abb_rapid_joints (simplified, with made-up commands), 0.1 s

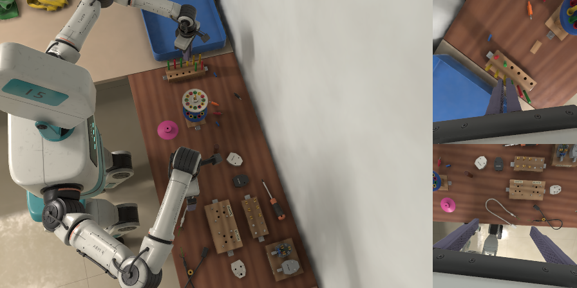R joints 119 45 -92 104 -65 102 -119, 410 -200 311, 0 0 -100, 0 -100 0, 128. L joints 108 57 -122 81 -77 76 -17, 509 409 104, 0 0 -100, -60 -80 0, 7. Torso joints 292. Base. Camera 366 -513 1514, 12 34 -93, 98 -19 6
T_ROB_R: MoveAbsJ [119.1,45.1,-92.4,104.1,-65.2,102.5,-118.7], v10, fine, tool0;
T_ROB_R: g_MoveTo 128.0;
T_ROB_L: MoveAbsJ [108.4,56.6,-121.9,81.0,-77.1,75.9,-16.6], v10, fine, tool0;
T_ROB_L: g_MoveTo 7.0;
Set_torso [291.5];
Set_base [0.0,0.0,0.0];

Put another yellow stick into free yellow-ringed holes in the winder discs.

T_ROB_R: MoveAbsJ [119.1,45.2,-92.4,104.2,-65.2,102.5,-118.7], v10, fine, tool0;
T_ROB_L: MoveAbsJ [110.2,56.9,-121.2,81.3,-76.8,78.2,-16.6], v80, fine, tool0;
T_ROB_L: g_MoveTo 0.0;
Set_base [0.0,0.1,0.0];
